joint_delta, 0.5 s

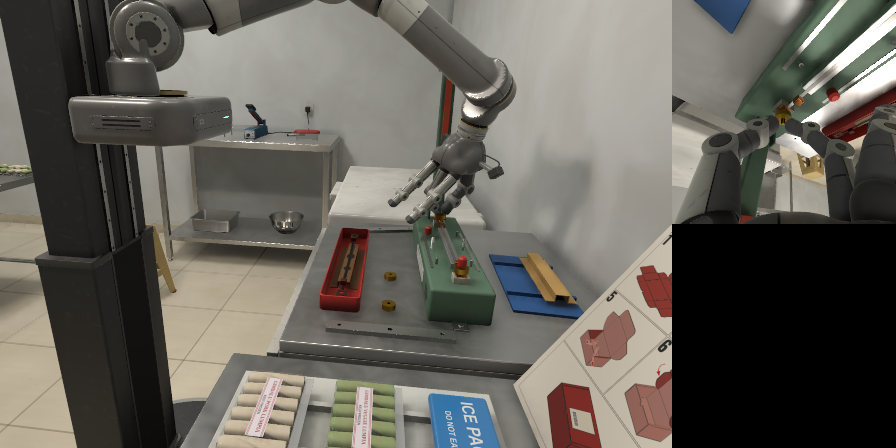R joints -30 63 -37 80 31 80 96, 648 150 109, -19 25 -95, -79 -61 0, 7, tips 0 -19 175, 30 119 162, 0 11 174, -30 123 159. Torso joints 945. Base. Camera 499 -794 366, -10 94 -32, 99 11 3

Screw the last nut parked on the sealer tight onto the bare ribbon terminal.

R351481373720860329972514t500499500i500502497m500513508r500502499 B500500500
